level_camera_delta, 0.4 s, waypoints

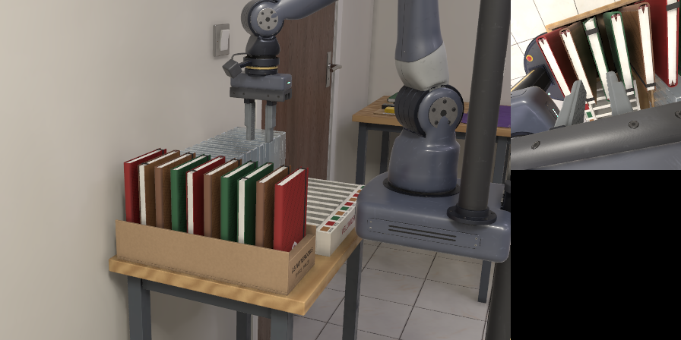R 13 275 1208, 0 100 0, -92 0 40, 28. Base. Camera 564, 0 28 96, 100 -2 0

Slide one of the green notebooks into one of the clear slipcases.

R495588510500501500500 B500500500
